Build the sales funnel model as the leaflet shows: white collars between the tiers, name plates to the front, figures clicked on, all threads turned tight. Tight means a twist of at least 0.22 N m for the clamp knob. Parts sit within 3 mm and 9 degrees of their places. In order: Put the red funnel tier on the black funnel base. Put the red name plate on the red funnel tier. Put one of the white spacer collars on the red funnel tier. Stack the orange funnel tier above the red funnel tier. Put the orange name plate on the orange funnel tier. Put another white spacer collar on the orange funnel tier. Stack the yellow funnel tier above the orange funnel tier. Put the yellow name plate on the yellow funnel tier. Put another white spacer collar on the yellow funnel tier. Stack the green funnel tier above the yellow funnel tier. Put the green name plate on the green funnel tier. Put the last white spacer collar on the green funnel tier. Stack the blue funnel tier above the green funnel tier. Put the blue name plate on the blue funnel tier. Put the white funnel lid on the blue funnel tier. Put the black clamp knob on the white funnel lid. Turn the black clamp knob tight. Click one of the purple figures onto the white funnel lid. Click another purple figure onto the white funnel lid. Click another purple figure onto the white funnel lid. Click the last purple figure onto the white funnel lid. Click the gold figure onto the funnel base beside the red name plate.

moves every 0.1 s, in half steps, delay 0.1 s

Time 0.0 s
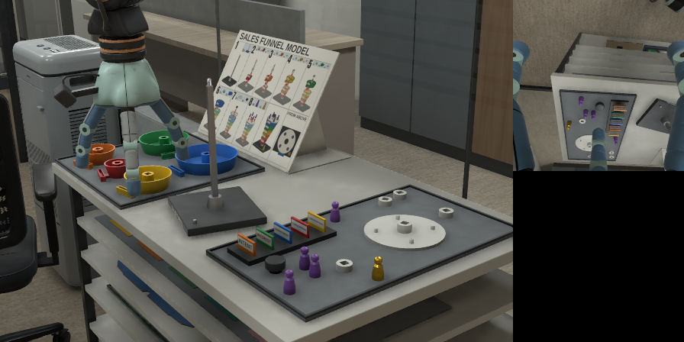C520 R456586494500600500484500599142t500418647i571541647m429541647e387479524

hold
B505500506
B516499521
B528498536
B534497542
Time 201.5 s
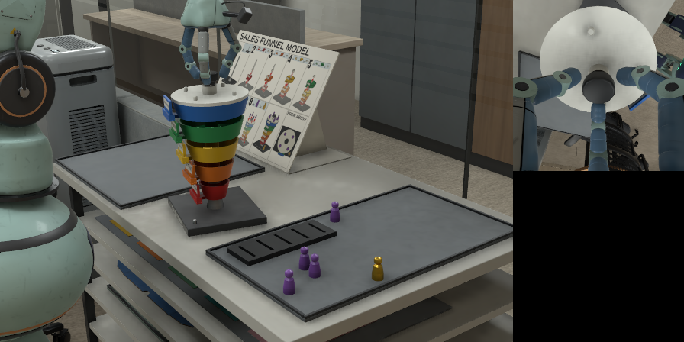C520 R476578602500600501410500457042t500471646i525515647m475514647e418475552

Rt500504500
Rt500506500i496498500m505497500
R500500500500516500500t500506500i496498500m501500500
R500500500500540500500t500503500i496498500
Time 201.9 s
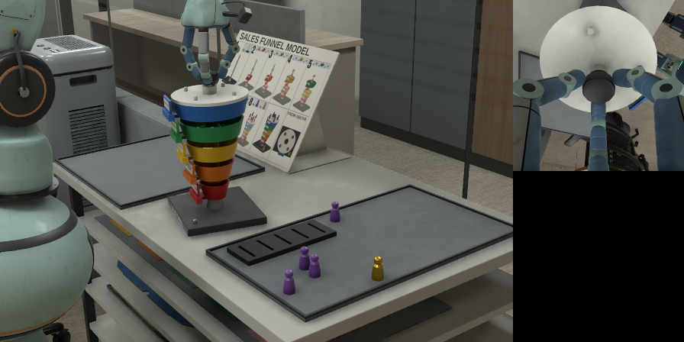C520 R476578602500600501408500461032t500477647i522512647m479512647e418475552

R500500500500570500500t500506497i492496497m509494496
R500502500500598500500t500516492i479489489m522486488
R500502500500612500500t500523488i472484482m530481481
R500500500500618500500t500525486i469483479m531481478
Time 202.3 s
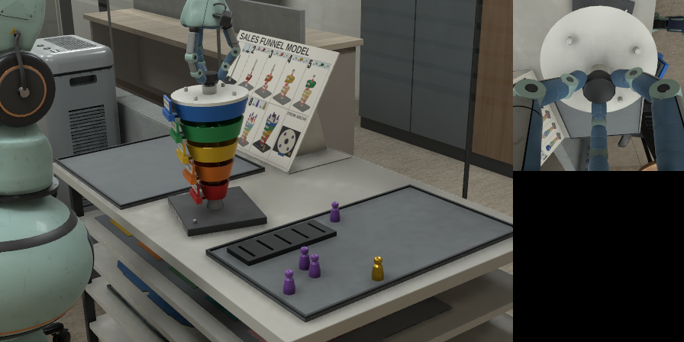C520 R476579602500600501404500527029t500478646i520511646m481512647e418475552

R500500500500616500500t500527484i467482476m533479475
R499500499500618500500t500528484i465482475m534479474
R499500499500618500500
R499500501500618500500m534478474
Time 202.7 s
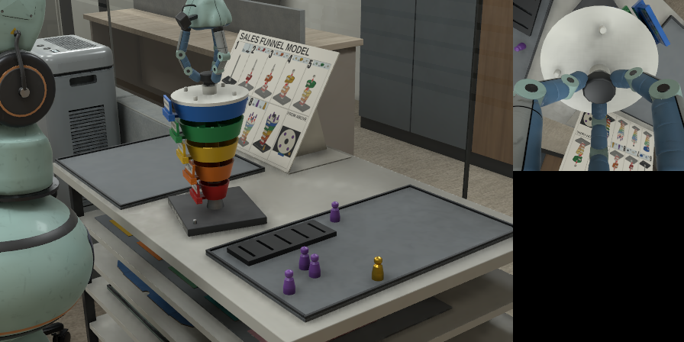C520 R476579602501600500459500591028t500479646i520511646m482512646e418475552

R499498501500616500500
R500498500500616500500
R500500500500618500500
R499500501500618500500
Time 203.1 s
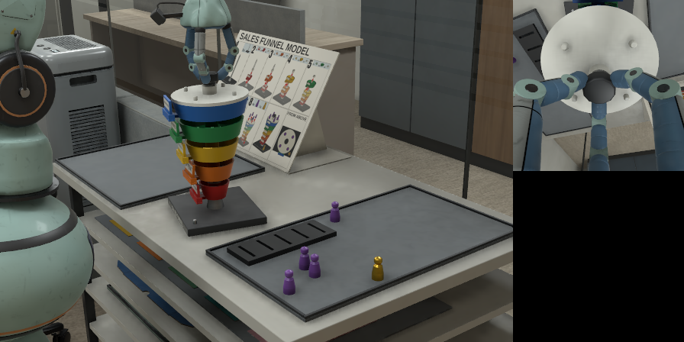C520 R476579602501600499543500590028t500479646i520511646m481511646e418475552

R501498501500618500500
R501500501500616500500
R501500501501618499500
R501498501501618499500
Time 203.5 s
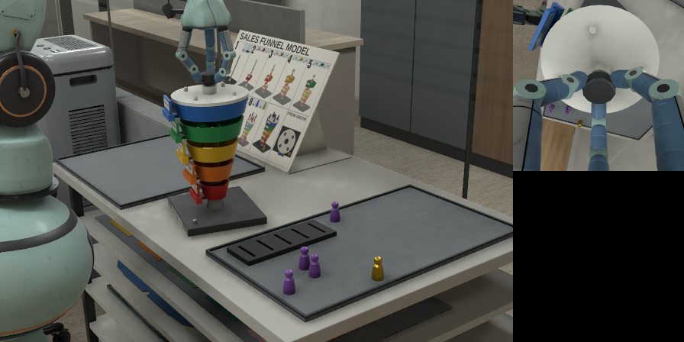C520 R476579602500600499597500524028t500479646i520511646m481511646e418475552

R501500501500616500500
R501500501500618500500
R501498501500618500500
R503500500501618499500
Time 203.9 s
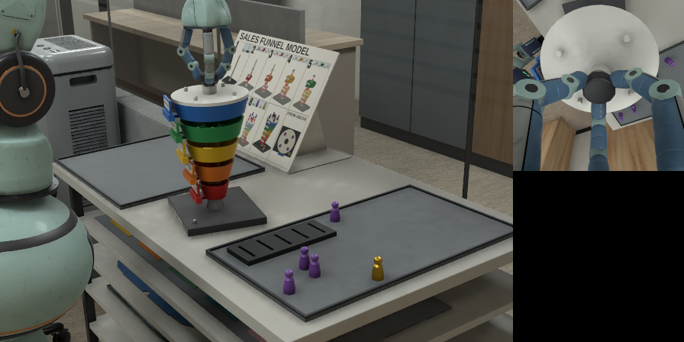C520 R476579602499600499580500441028t500479646i520511646m481511646e419475552

R501500499501618499500
R501498499500618500500
R501500499500618500500
R501500499500618500500
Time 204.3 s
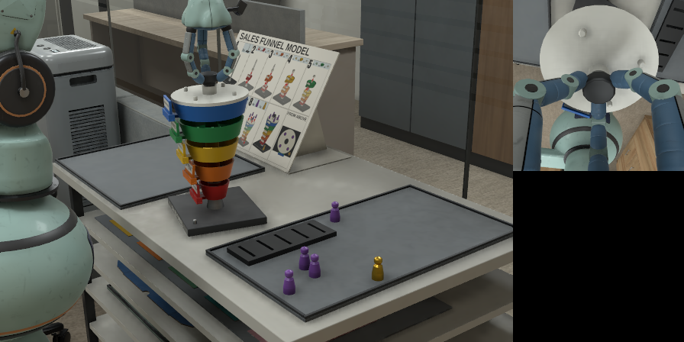C520 R476579602499600500506500400028t500479646i519511646m481511646e418475552

R501498499500606500500
R500500500500586500500
R500500500499554499500
R501498499499524499500t500525486i468483478m531479477
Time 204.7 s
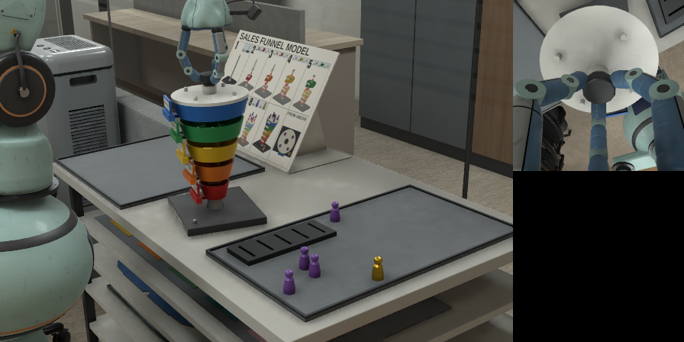C520 R476579602500600501446500416028t500479646i519511646m481511646e418475552

R501498499500506500500t500519490i474487485m525483484
Rt500521489i473486483m527482482
Rt500520490i474487484m526483483
R500500500t500511495i486493493m514491493
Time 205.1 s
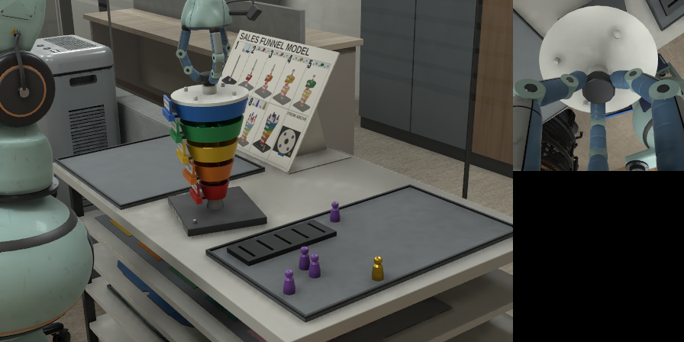C520 R476579602500600501443500418030t500477646i520512646m480511647e418475552

Rt500501500i500500501m501500500
Rt500498500i502501500m499501500
Rt500496500i503502500m497502500
R500500500500484500500t500494499i505503499m495503499
R500500500500460500500t500494500i506503500m494504500
R500500500500430500500t500496500i504502500m496503500
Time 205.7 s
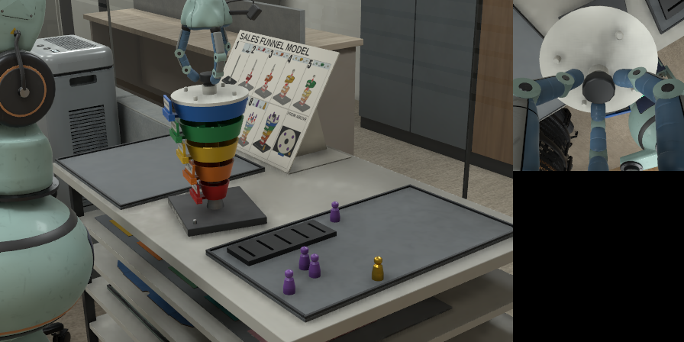C520 R476579602500600501455500411041t500471646i524514646m475514646e418475552

R500500500500404500500m499501500
R500500500500388500500
R500500500500382500500
R500500500500382500500
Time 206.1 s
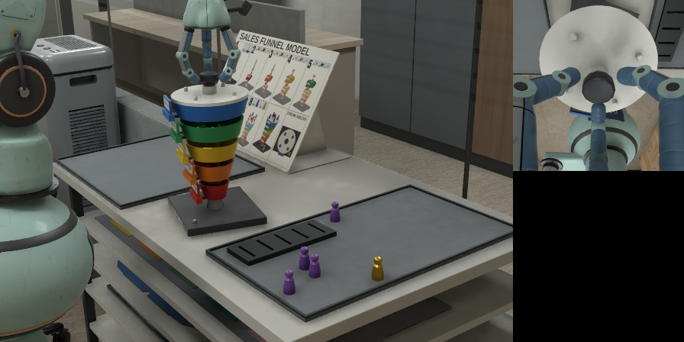C520 R476579602499600500532500405045t500470646i526515646m474515647e418475552

R500500500500382500500
R500500500500382500500
R500500500500382500500
R500500500500382500500
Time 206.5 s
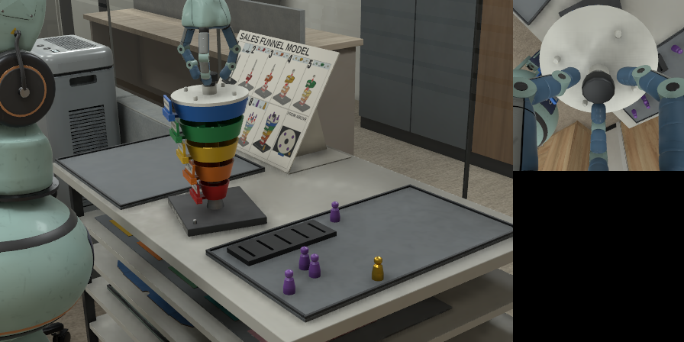C520 R476579602500600500593500464045t500470646i526515646m474515647e418475552

R500500500500382500500
R500500500500384500500
R500500500500384500500
R500500500499382501500
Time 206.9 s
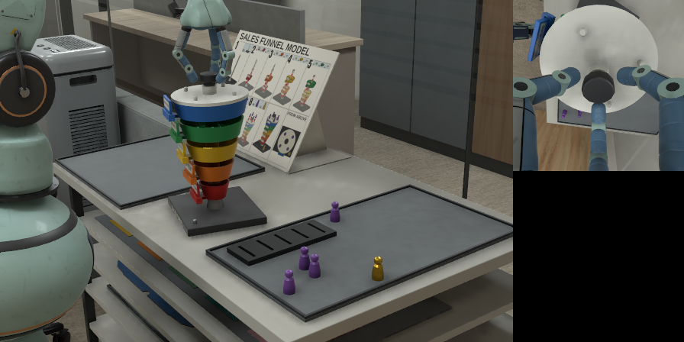C520 R476579602500600500587500549045t500470646i526515646m474515647e418475552

R500500500499384501500
R500500500500382500500
R500500500500384500500
R500500500500382500500
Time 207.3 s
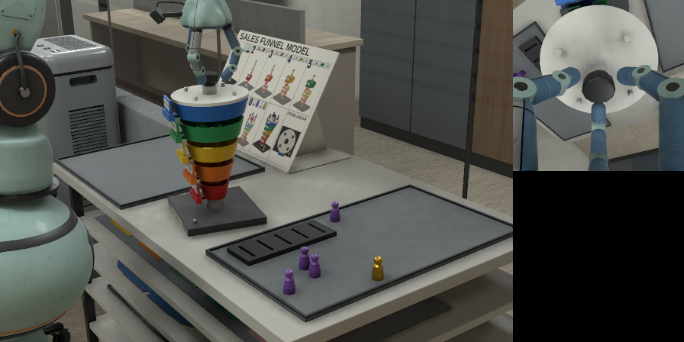C520 R476579602500600500518500598045t500470646i526515646m474515647e418475552

R500500500500382500500
R500500500500382500500
R500500500500382500500
R500500500500384500500
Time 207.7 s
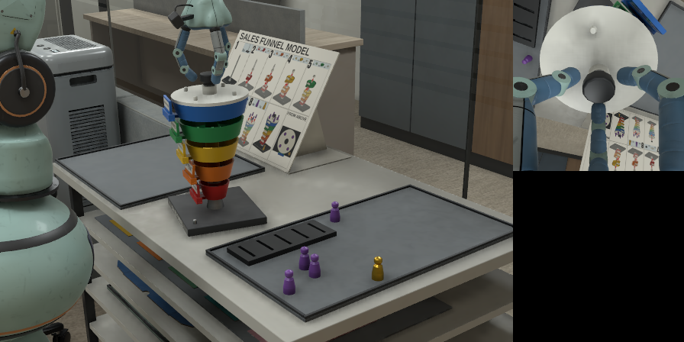C520 R476579602500600500436500577045t500470646i526515646m474515647e418475552

R500500500500382500500
R500500500500382500500
R500500500500382500500
R500500500500392500500
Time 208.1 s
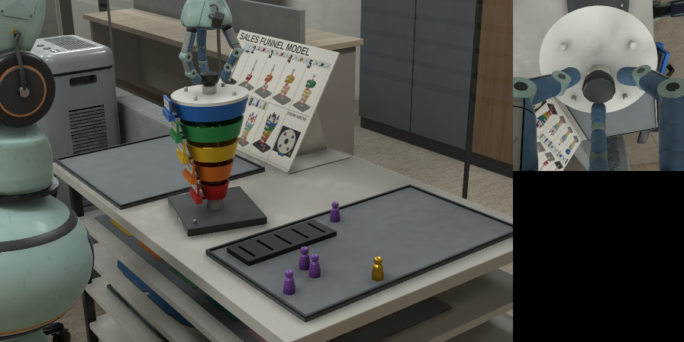C520 R476579602500600501400500500045t500470646i526515646m474515647e418475552

R500500500500414500500
R500500500501446499500
R500500500501476499500
hold
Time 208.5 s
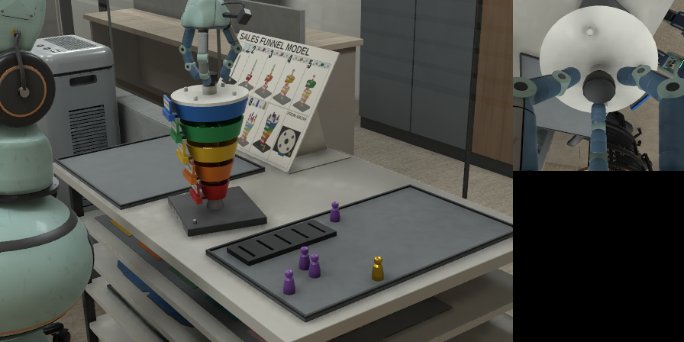C520 R476579602500600501410500457045t500470646i526515646m474515647e418475552

hold
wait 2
R500502500
hold
hold
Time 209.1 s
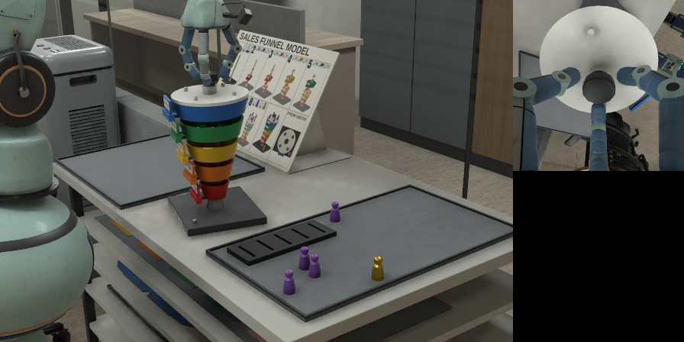C520 R476579602500600501410500457045t500470646i526515646m474515647e418475552

hold
Rt500504500i496498500m504497500
hold
Rm504498500
R500500500500506500500t500504500i496498500m504498500
R500500500500528500500t500504500i496498500m504498500
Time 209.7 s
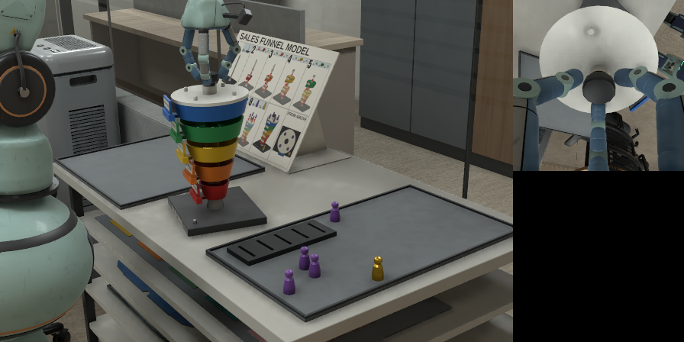C520 R476579602500600501409500458036t500474646i523514646m478513647e418475552

R500500500500554500500i496498500m504498500
R500500500500584500500t500499500i500499500m501499500
R500502500500606500500t500510496i486492494m514491493
R500502500500614500500t500521490i473485484m526483483
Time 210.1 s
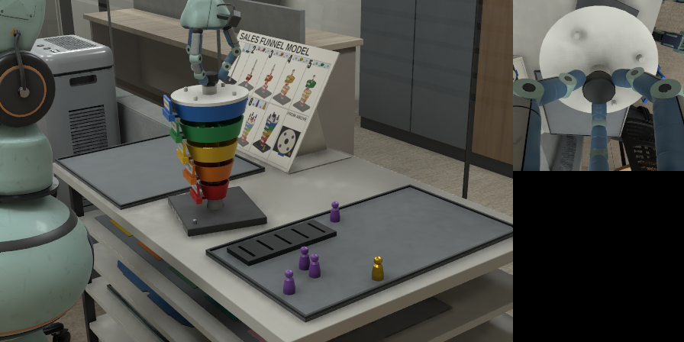C520 R476579602500600501400500505033t500475646i522512647m480513647e418475552

R500500500500618500500t500529484i465481474m534479473
R500500500500618500500i466482475m533479474
R500500500500618500500t500527485m533480475
R500498500500618500500i467483476
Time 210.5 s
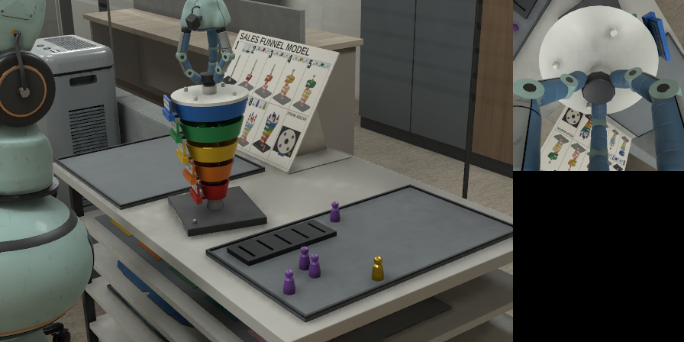C520 R476579602501600500440500580028t500478645i520511646m481511646e418475552

R500498500501618501500
R500498500501616501500
R500498500500616500500
R500498500500618500500
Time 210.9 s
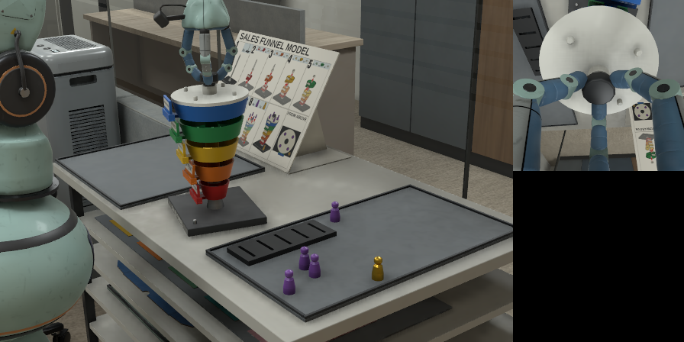C520 R476579602500600500522500597028t500478645i520511646m481512646e418475552

R500498500500620500500
R500500500500618500500
R500498500500616500500
R500498500500616500500
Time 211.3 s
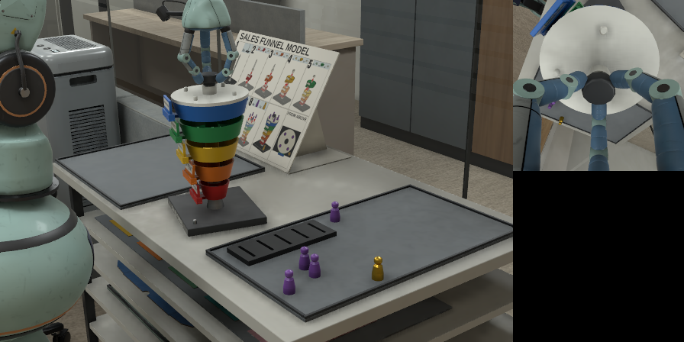C520 R476579602500600499590500544028t500478645i519511646m481512646e418475552

R500500500501616499500
R500498500501618499500i466483476m532479475
R500498500500620500500
R500500500500616500500
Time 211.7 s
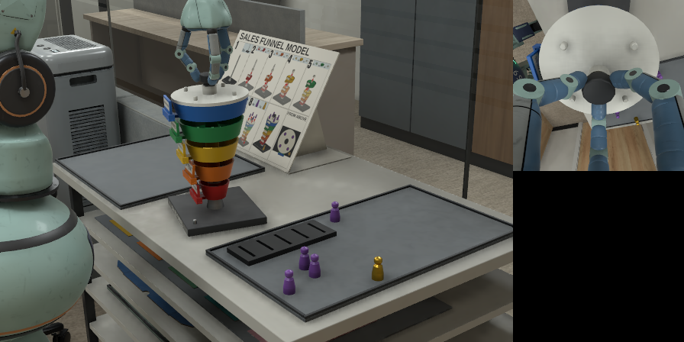C520 R476579602500600500591500459028t500478645i519511646m481511646e419475552

R500498500500616500500
R500498500500618500500
R500500500500618500500
R500498500499618499500
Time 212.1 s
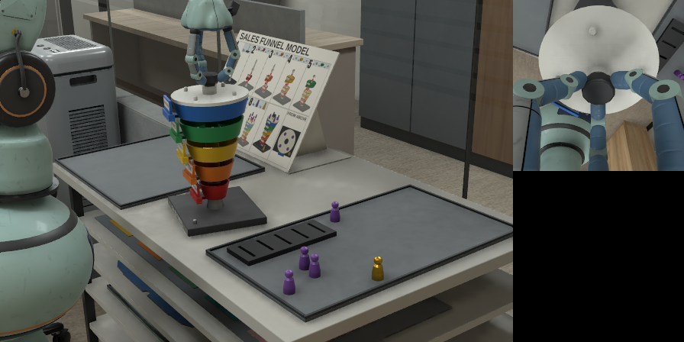C520 R476580602499600500527500404028t500478645i519512645m480511646e419475552

R500498500500614500500
R500500500500596500500
R500498500500572500500
R500498500500540500500
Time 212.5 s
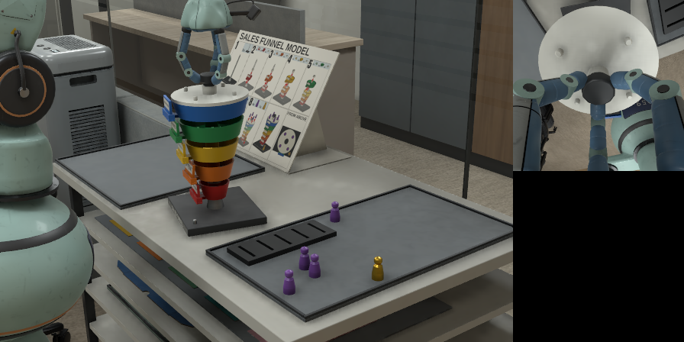C520 R476580602499600501453500412028t500478645i519512645m480511646e418475552

hold
hold
hold
hold
Ri468481476m534481475
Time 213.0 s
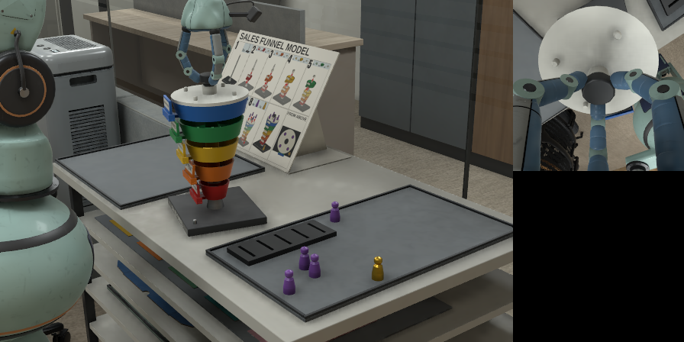C520 R476579602499600501443500418028t500478645i519511646m480511646e418475552

hold
R500496500
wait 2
Rt500520490i475485484m527485483
Rt500507497i491495496m510494496
Rt500499500i501500500m499500500
R500498500500496500500t500497500i503501500m498501500
R500498500500474500500t500496500i504502500m497502500
R500500500500446500500
R500500500500416500500
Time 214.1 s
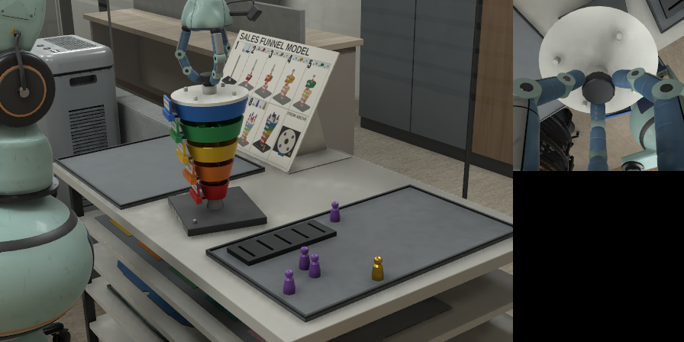C520 R476579602499600501455500411036t500474646i522513646m477512646e418475552

R500500500500396500500t500499500i502501500m498502500
R500500500500386500500t500498501
R500500500500384500500t500498501i502501501m498502500
R500500500500382500500t500498501
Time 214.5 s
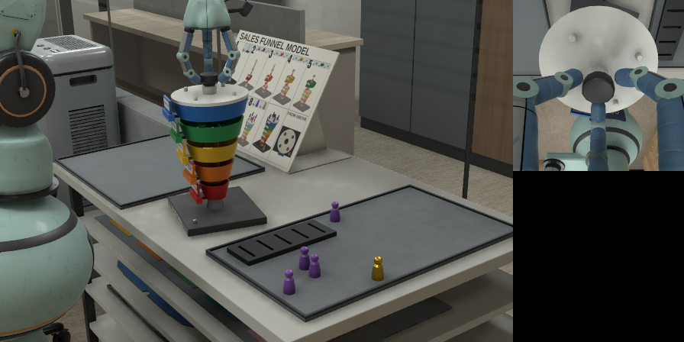C520 R476579602499600500529500404040t500472646i524514646m475514647e418475552

R500500500500382500500
R500500500500384500500t500499500
R500500500500386500500
R500500500500386500500
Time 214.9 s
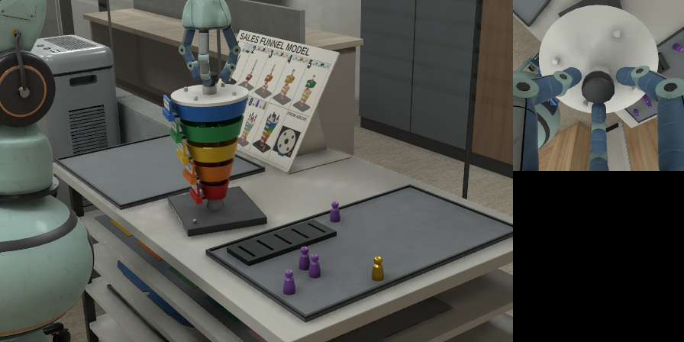C520 R476579602500600499592500461043t500471647i526515647m474515647e418475552

R500500500500384500500
R500500500500382500500
R500500500500384500500
R500500500500384500500
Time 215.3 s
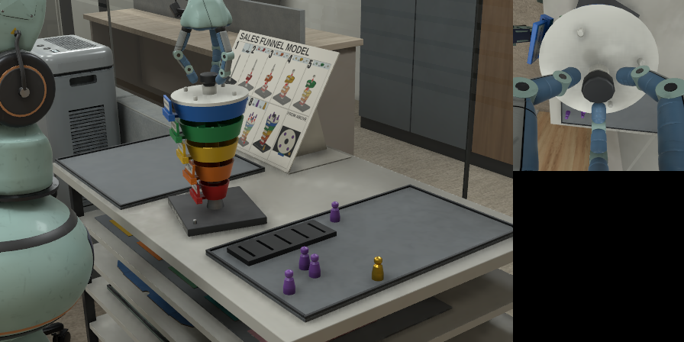C520 R476579602500600500589500546044t500470647i526515647m474515647e418475552

R500500500500386500500
R500500500500384500500
R500500500500384500500
R500500500500384500500
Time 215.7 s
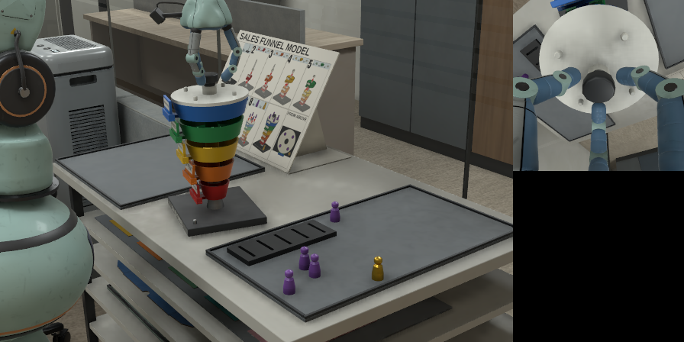C520 R476579602501600500524500597044t500470647i526515647m474515647e418475552

R500500500499384499500
R500500500499384499500
R500500500500384500500
R500500500500384500500
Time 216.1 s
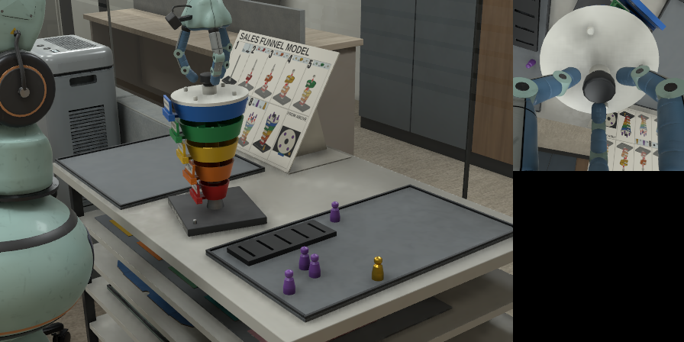C520 R476579602501600501441500580044t500470647i526515647m474515647e418475552

R500500500500386500500
R500500500500384500500
R500500500500388500500
R500500500499406499500
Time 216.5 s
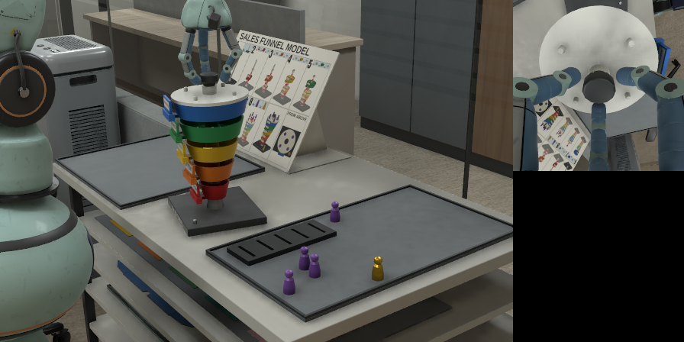C520 R476579602500600501400500508044t500470647i526515647m474515647e418475552

R500500500499430499500
R500500500500460500500
hold
hold
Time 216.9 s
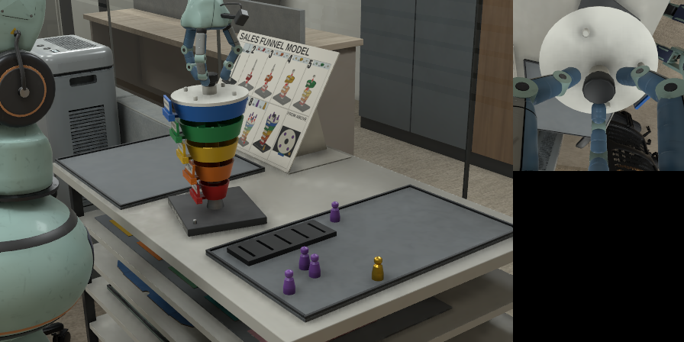C520 R476579602500600501406500465044t500470647i526515647m474515647e418475552

hold
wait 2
R499502499
hold
hold
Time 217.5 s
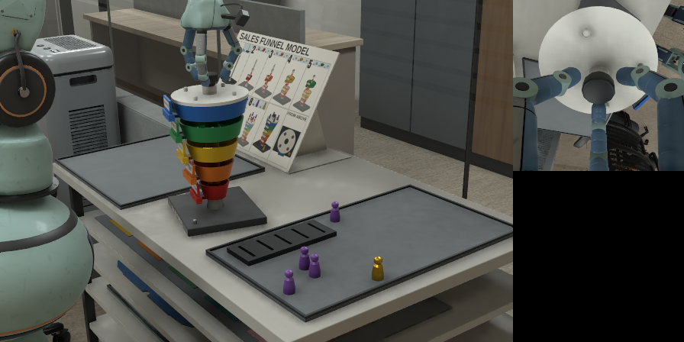C520 R476579602500600501406500465044t500470647i526515647m474515647e418475552

hold
Rt500505500i495497500m504497500
hold
Rt500505500i495497500m504497500
R500500500500504500500t500505500i495497500m504497500
R500500500500526500500t500503500i495497500m504498500
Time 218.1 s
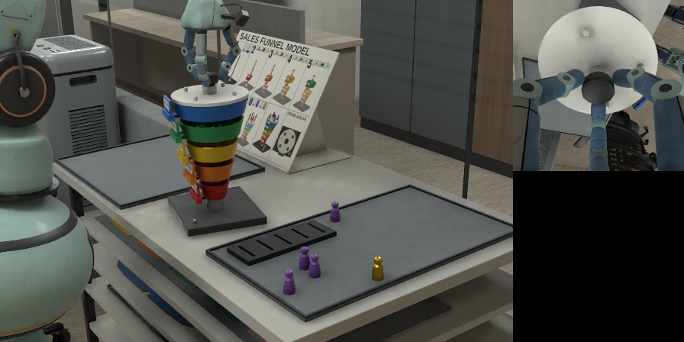C520 R476579602500600501406500465034t500475647i521513647m478513647e418475552

R500500500500552500500t500501499i498498499m502499499
R500500500500582500500t500512495i484491492m515491493
R500502500500602500500t500523488i471484481m527484482
R501500501500610500500t500527485i467482476m532481477
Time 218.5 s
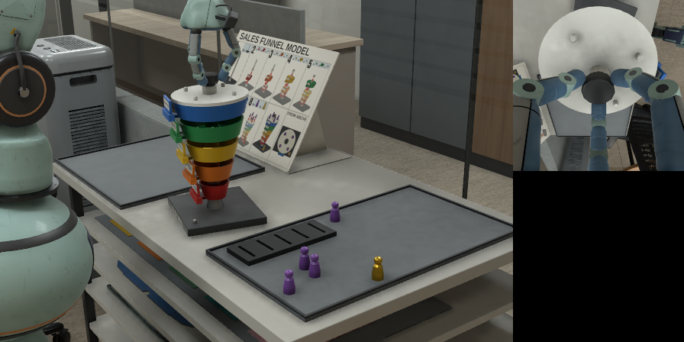C520 R476579602500600501401500511031t500477646i520511647m480512646e418475552

R501500501500612500500t500528484i465481474m534480475
R500500500500614500500m533480476
R500498500500612500500
R501498501500612500500
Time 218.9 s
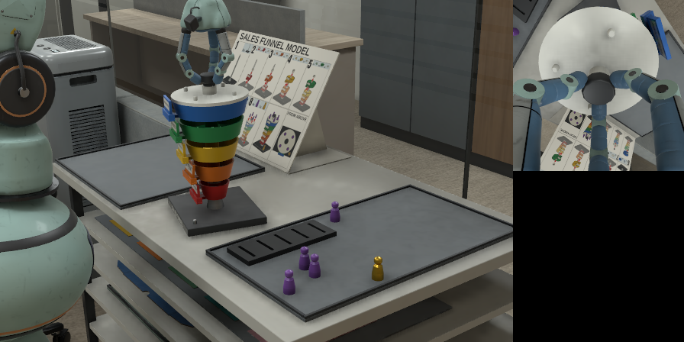C520 R476580602500600500442500582028t500478645i519511646m481512646e418475552

R501498501500612500500
R501498501500614500500
R501498501500614500500
R500498500501614499500
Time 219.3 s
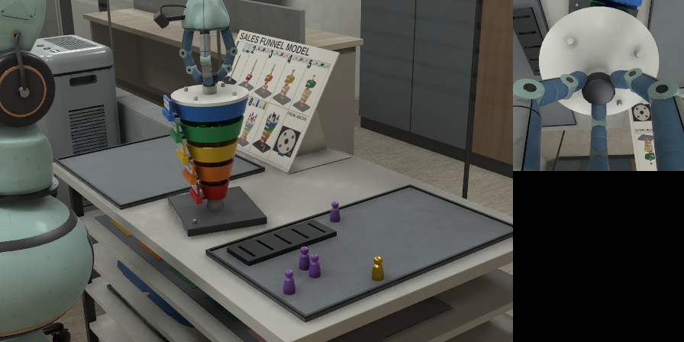C520 R476580602500600500522500598028t500478645i519511646m481512646e418475552

R500498500501612499500
R500498500500614500500
R503498500500608500500
R501498499500592500500
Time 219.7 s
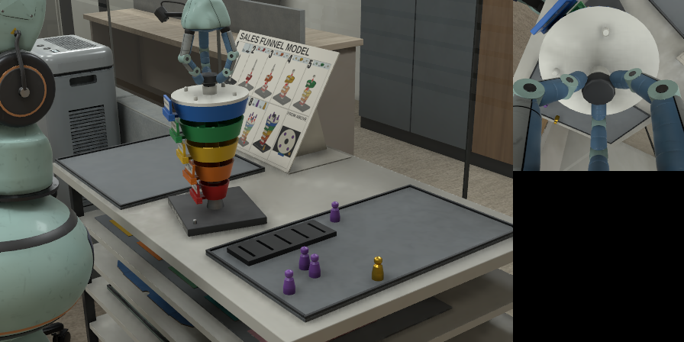C520 R476580602500600499587500549028t500478645i519511646m481512646e418475552

R501498499500568500500
R501498499500540500500
hold
hold
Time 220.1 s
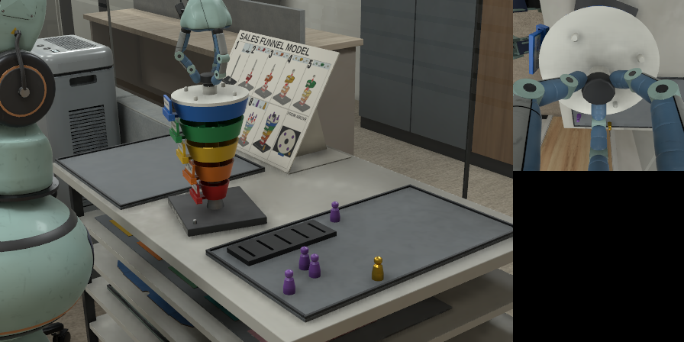C520 R476580602500600499600500508028t500478645i519511646m481512646e418475552

hold
R500498500500520500500
R500498500500546500500
R501498499500572500500
